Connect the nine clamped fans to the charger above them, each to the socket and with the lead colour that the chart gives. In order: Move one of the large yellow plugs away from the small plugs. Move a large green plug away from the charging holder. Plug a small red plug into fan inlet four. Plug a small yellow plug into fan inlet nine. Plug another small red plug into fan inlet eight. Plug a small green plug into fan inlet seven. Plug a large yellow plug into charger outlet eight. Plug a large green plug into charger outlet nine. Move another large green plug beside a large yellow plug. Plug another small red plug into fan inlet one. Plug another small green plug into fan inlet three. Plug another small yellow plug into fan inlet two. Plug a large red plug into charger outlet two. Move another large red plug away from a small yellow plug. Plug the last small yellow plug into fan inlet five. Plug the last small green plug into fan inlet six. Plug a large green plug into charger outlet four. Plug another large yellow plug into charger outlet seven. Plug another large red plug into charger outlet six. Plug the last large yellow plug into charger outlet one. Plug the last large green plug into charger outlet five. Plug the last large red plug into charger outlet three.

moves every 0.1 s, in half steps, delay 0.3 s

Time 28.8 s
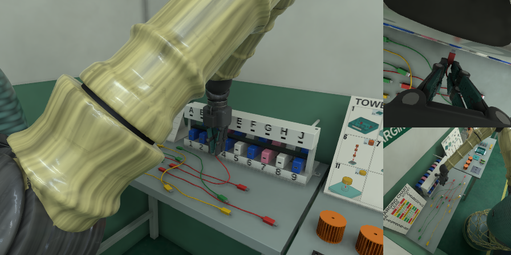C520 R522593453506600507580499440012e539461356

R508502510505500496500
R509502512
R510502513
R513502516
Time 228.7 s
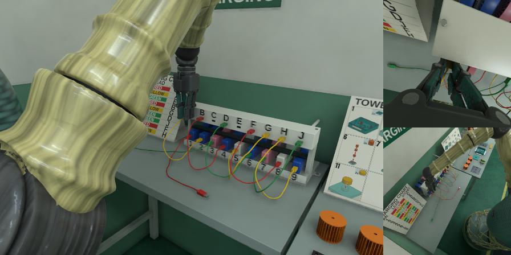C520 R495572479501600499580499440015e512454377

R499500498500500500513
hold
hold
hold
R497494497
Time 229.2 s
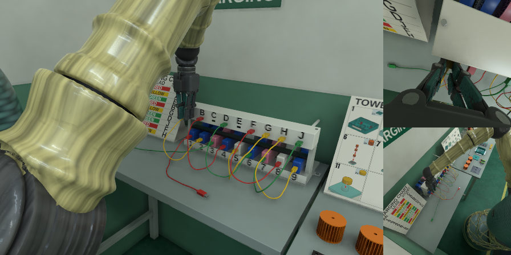C520 R495572479501600499580499440019e512454376

R493486492
R482478488499494498500
R471472488499482498500
R458476493500466500500
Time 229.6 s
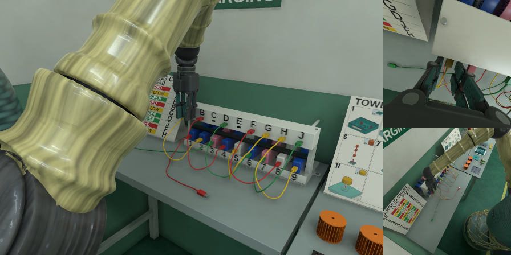C520 R495571479501600499580499440028e512454376

R447490502498450501500
R438508512498438501500e513524523
R431524517500432500500e513534533
R429536515500430500500e508538542
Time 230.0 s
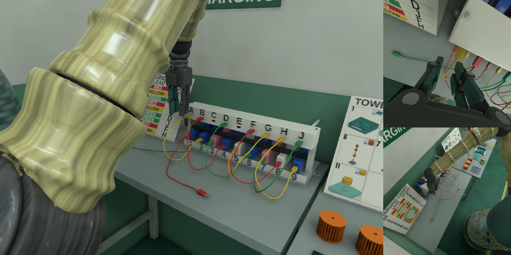C520 R487566477502600499590498456028e511451373

R429544515500432500500e503540546
R428548518500430500500
R428550518500430500500
R427548516501432502503
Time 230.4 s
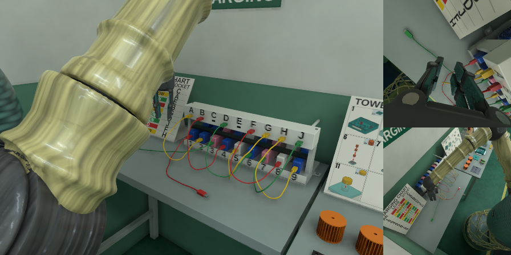C520 R473572480502600499600498506028e512457380

R427548516501432502500e497552551
R427548516500430500500e493556552
R429550515500430500500
R437552514501440502500
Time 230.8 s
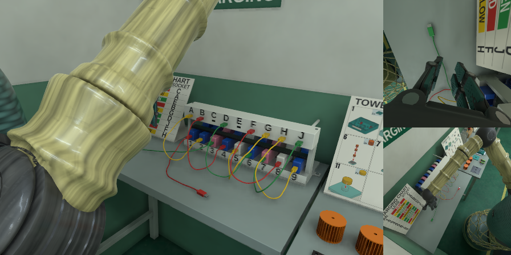C520 R457582484502600500584499555031e511467391

R451552511501456502500
R470546506501472502500
R486536503502486499500
R497520499
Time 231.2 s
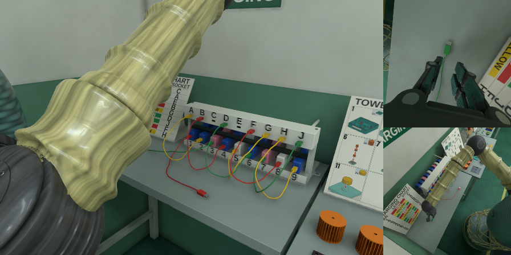C520 R443593487502600500549499587031e508478402

R499508498
hold
hold
hold
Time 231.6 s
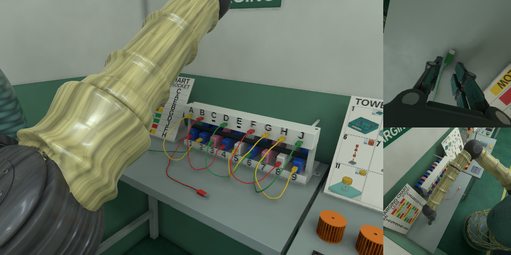C520 R440600488502600500540499592031e506483407

hold
R499508496499512503496e503506503
R496516495499522503500e500508504
R497522497498516501500
R497520499
R499514498500502500500
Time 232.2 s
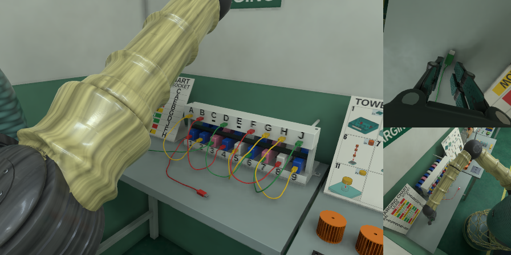C520 R440601487501600500546500589027e506483407

R502508499
hold
R500502500
R500502500500500500481
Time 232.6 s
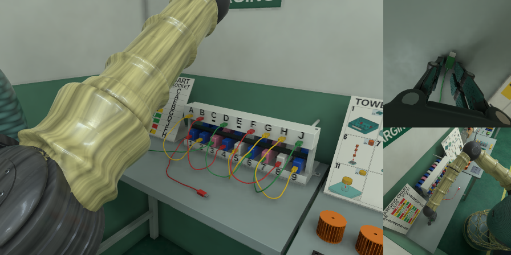C520 R439605487501600499550500586027e505485408

hold
hold
hold
hold
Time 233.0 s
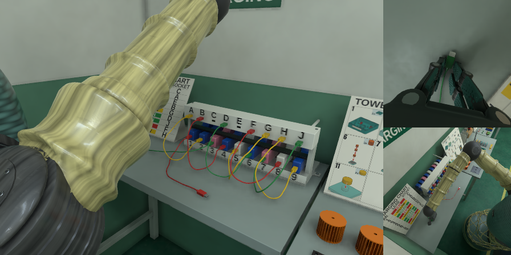C520 R439605487501600500550500586015e505485408

hold
R504490499
R509478496
R522452489500508500500
R538432481500520500500e528456457
R557420471500534500500e536444440
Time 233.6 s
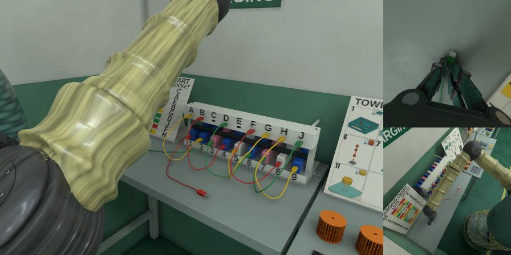C520 R440604487501600500550500586015e505484408

R571422463498544501500e537438431
R582424457498552501500e538436422
R587426453499556498500e538438416
R590430451499556498500
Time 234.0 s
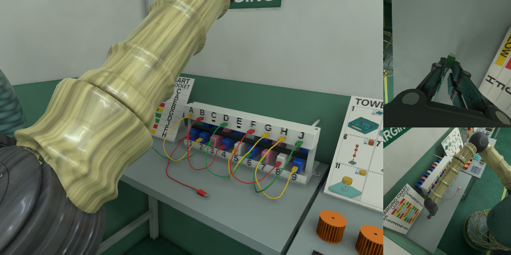C520 R450590482501600500566499575015e511475399

R592432450497556499500
R596444449498556501500
R601458445497556499500e532462414
R604476443497556499500e533472420
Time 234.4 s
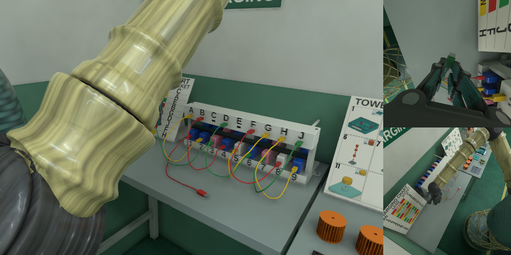C520 R469574472501600501590499543015e519462380

R606490443499556498500e528476424
R610496441499558498500e526478425
R612498440499556498500
R610500441499556498500
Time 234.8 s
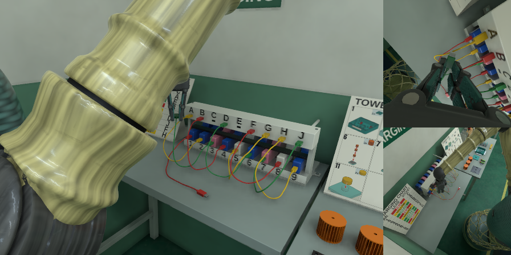C520 R493566458501600500600499497015e527452358

R607500444499554498500e518486437
R596506455497548499500
R584516473497538499500
R562524499499524498500
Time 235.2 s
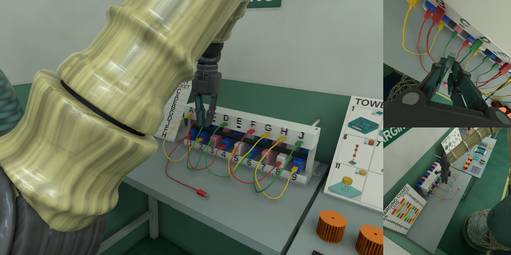C520 R514566447501600500592499462015e531449346

R539526517499510498500
R523520519
R512512515
R505502507502500499500
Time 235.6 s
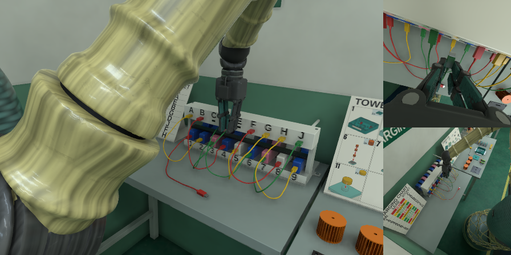C520 R530570443501600499581499441015e534449340

hold
hold
hold
R498500501
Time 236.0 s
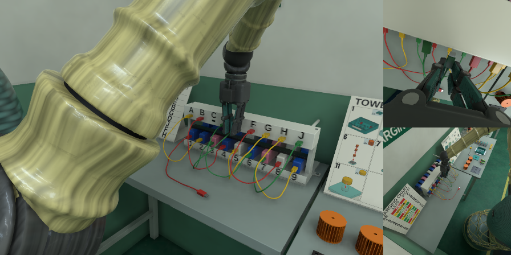C520 R532572445501600499580499440015e535451343

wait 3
R501500502
R502498506
R506498509e504506505
R506500510e507508506
R506500510e505506507
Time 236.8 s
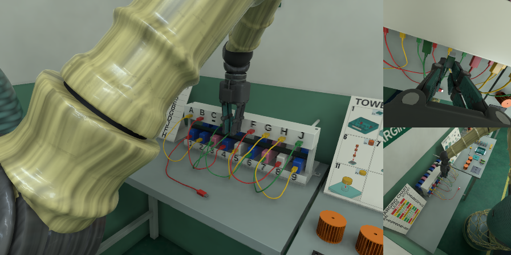C520 R532572446501600499580499440015e535451344

R506500510e502504506
R506498510e500502504
R509498512e500502504
R510498513e500502506
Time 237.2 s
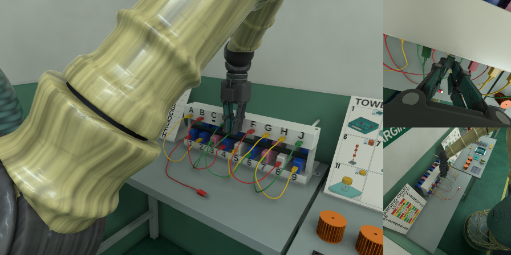C520 R534572447501600499580499440015e536452345

R510498515e500504506
R510498515e500502506
R511498517e500504506
R501500502502500499500
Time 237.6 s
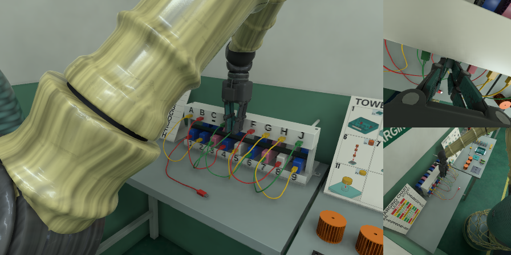C520 R535572449500600498580499441015e536453346

hold
hold
hold
hold
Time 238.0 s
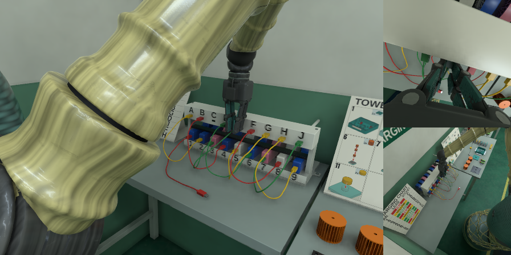C520 R535572449500600497580499440015e537454346

hold
R498498501503502497500
hold
R497498499
hold
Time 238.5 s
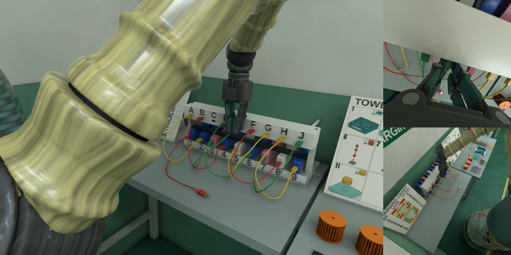C520 R535572449500600498580499441015e537454346

hold
R499498498500500500513
hold
hold
hold
